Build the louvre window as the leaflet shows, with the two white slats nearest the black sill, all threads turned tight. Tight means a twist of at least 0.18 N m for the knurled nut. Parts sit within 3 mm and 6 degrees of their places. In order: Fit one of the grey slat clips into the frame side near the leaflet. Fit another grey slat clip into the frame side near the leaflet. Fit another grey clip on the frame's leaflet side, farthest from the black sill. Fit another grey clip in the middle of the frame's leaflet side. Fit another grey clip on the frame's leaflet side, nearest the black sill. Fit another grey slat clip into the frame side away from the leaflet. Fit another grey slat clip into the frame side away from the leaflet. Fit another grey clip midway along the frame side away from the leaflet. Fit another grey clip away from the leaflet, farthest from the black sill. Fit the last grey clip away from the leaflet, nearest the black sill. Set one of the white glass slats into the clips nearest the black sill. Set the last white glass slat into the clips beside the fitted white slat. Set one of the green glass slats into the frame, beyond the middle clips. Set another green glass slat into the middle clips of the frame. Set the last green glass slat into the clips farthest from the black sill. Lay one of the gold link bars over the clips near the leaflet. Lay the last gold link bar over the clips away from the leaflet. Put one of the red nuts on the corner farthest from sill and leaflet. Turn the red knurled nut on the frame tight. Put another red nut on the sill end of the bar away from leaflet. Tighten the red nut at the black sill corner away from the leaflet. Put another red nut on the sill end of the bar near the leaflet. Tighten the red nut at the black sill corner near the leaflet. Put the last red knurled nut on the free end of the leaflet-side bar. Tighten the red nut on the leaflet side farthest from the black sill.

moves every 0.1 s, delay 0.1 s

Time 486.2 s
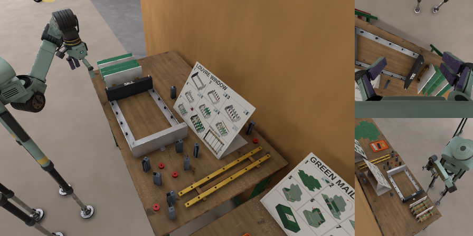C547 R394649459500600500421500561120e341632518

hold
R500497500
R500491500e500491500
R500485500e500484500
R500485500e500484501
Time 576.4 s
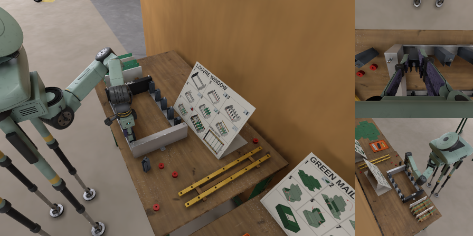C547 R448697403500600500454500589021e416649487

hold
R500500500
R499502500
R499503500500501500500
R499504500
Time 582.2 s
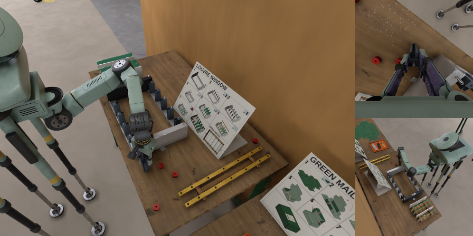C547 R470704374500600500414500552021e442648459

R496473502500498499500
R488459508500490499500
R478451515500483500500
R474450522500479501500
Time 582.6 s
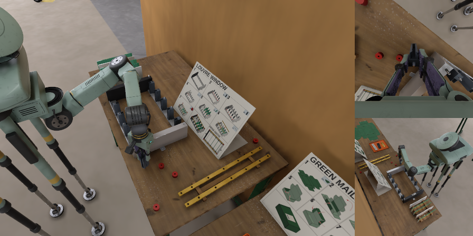C547 R467694375501600500411501546021e439642461

R473452528500476501500e476486521
R471463536500472501500e472494527
R468475544500467501500e458491535
R466487551501463501500e446490540
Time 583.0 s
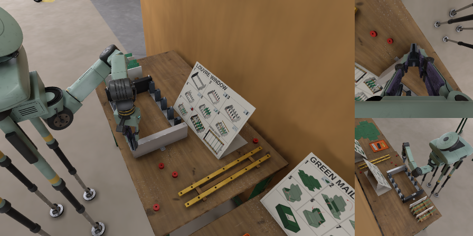C547 R456675386501600499401501514021e427635470

R467496553501462501500
R468501557500460502500
R468502558500460502500
R469502556500461501500
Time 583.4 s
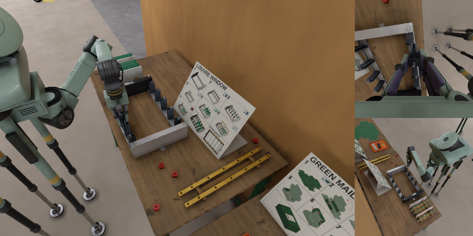C547 R442671409501600500408501460021e402633487

R470502557501460501500
R470502558501460501500
R471502558500461501500
R472502557500462501500e424506496
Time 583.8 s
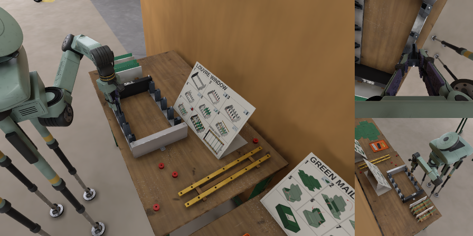C547 R430672433501600500444500417021e371636497

R473502556501462501500e428503489
R474503556501462501500e436505485
R474507557501461500500
R477522550501467500500
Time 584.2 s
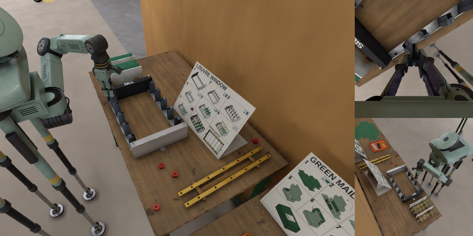C547 R419673456500600500496500400021e341640494

R481538543501472500500
R485545533501478501500
R489541525501483500500
R493533515501490500500
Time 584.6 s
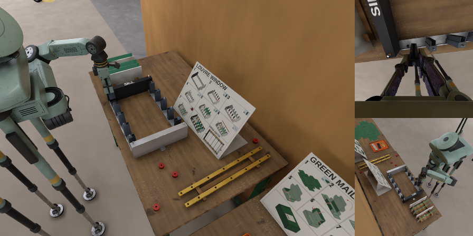C547 R411686474500600500537500407021e325647490

R497524507500495500500
R500513502
hold
hold
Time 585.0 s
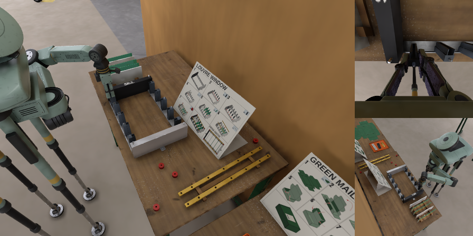C547 R409697479499600500546500411021e321652489

R500500500
R500502500
R499504500500501499500
R499504500
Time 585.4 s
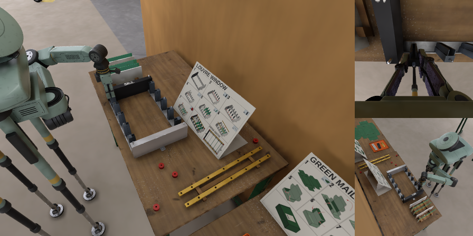C547 R409697479500600500546500411021e321652489

R500504500
R500505500
R500505500
R500504500
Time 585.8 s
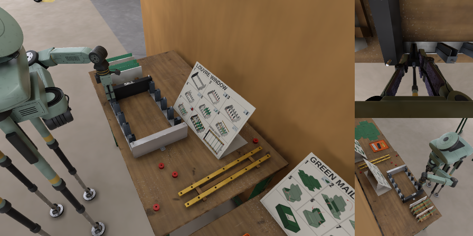C547 R409699479500600500545500411021e320654489

R500504500
R500505500
R500505500
R500504500
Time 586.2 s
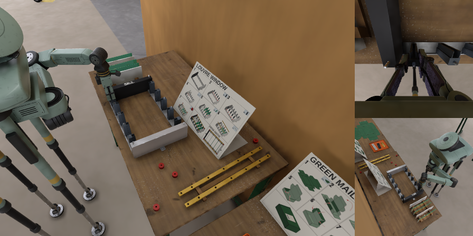C547 R409701479500600500545500411021e320655489

R500504500
hold
hold
R500500500
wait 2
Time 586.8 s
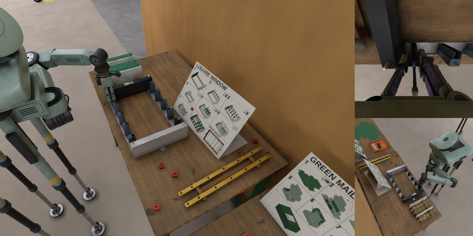C547 R409702478500600500545500411021e320655489

hold
R500500500500500500515
R500501500
hold
R500501500
hold
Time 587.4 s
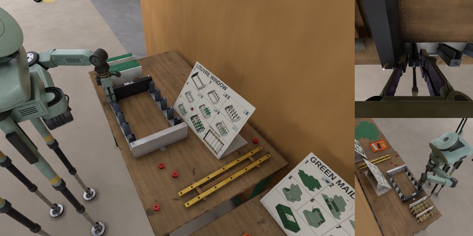C547 R409702478500600500545500411032e320655489

hold
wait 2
R500496500
R500483500
R500469503500500500488
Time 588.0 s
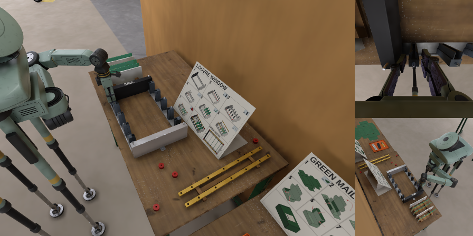C547 R409702478501600500545500411036e320655489

R501457511
R501457524e504477495
R501472543e503477493
R501487558e505488498
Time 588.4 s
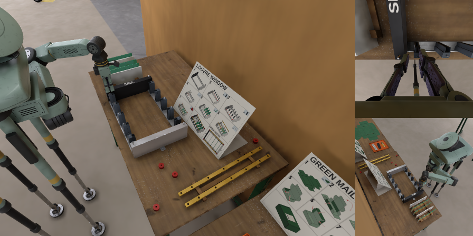C547 R409686483501600500545500411024e321648488

R502494565
R502495568
R502496567
R501496567
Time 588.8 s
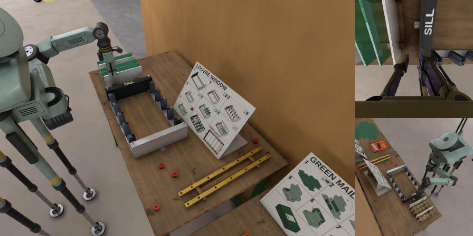C547 R410682509501600499545499411024e325646489

R501496566
R502496567
R502496567502499501500
R502497565
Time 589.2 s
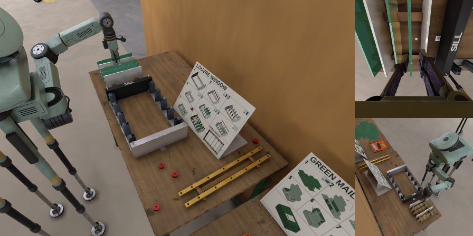C547 R411680536501600498545498411024e336646495

R502499557
R501504545
R501511528
R500515514
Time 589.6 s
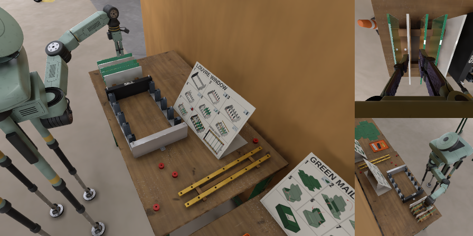C547 R412679560500600499546499411024e352646499

R500511504
hold
hold
R491502495500500500494
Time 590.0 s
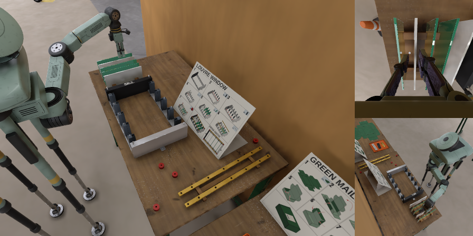C547 R412683563500600500546500411024e353648500

R482506489
R480516489
R486524492500501499500
R493526496
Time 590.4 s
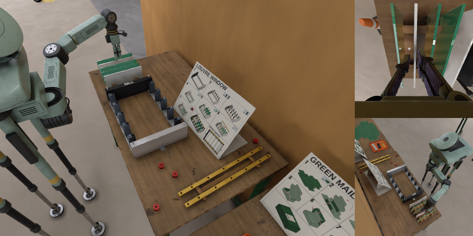C547 R406686560500600500546500411018e345650499

R497520498500500500482
R500511500
R500503500
hold
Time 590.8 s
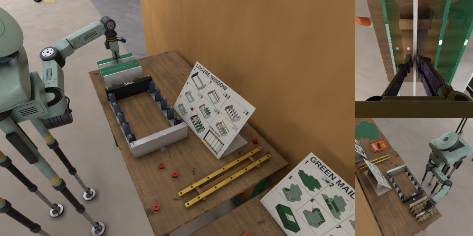C547 R404694559500600501546501411008e340654498

hold
hold
hold
hold
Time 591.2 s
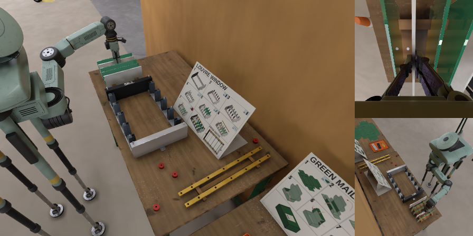C547 R404694559500600500546500411006e340654498

R500498500
R500487501
R500473501
R499455500
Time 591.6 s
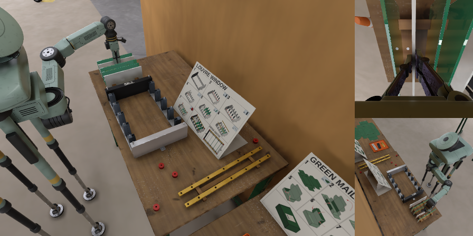C547 R404693559500600500546500411006e340653498

R500444499
R503441495
R507443489
R515462472
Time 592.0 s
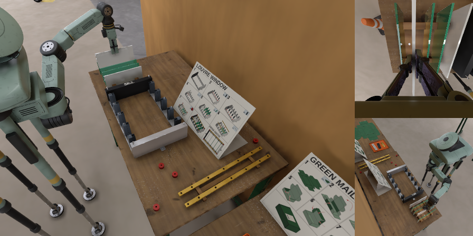C547 R404672558500600500546500411006e346643497

R523483456501500499500
R527496447
R527498446499500498500e491503499
R528498446e496505501
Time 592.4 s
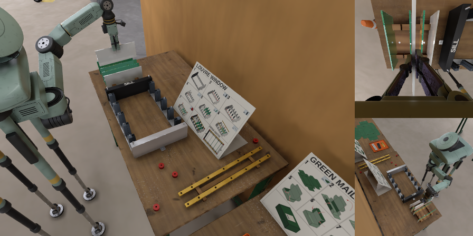C547 R413662542501600502546501411006e344637494

R528499445499500498500
R528500445
R528502446500500499500
R528503446e511501504
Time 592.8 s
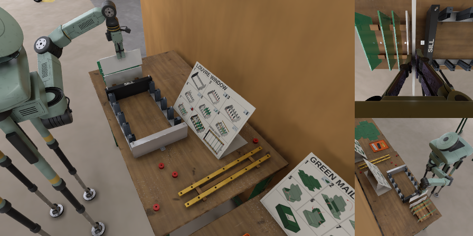C547 R424662519503600502546500411006e343637493

R527505448500500498500
R522512457
R516518468
R510520481
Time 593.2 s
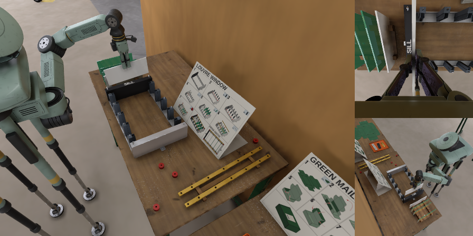C547 R435665498505600503546501411006e348637494

R504517493
R501510498
hold
R500499500
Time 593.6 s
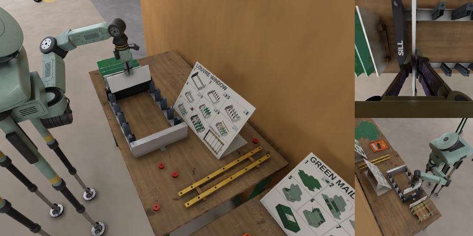C547 R437672493505600502546500411006e348639496

hold
hold
R500501500
R500503500
R500503500
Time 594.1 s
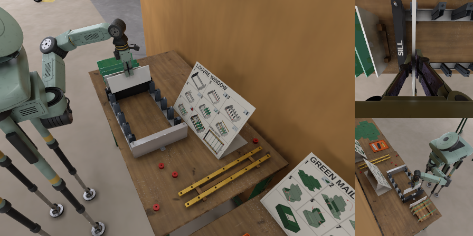C547 R437673493505600502546500411006e348639496

R500502500
R500502500
R500502500
R499501499
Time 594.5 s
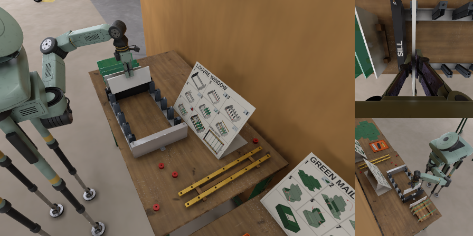C547 R437674493505600502546500411006e348640496

R497501499
R497501499
R497501499
R499502499499500501500
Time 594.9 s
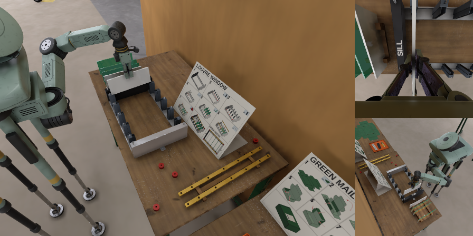C547 R437675493505600502546500411006e347640496

R501503500498500502500
R503503501498500503500
R503503502498500503500
R502503501
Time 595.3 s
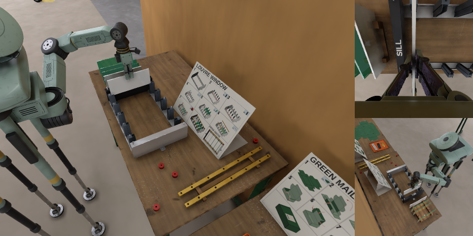C547 R437677493502600500546499411006e349641496

R501503501500500501500
R501502500
R501502500
hold
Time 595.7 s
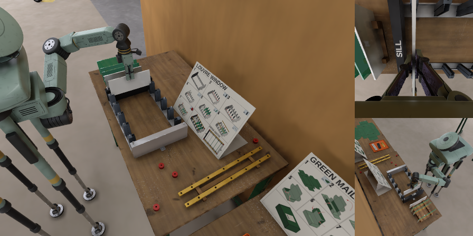C547 R438679494500600500546499411006e350641497

hold
hold
R500509500
R500520500
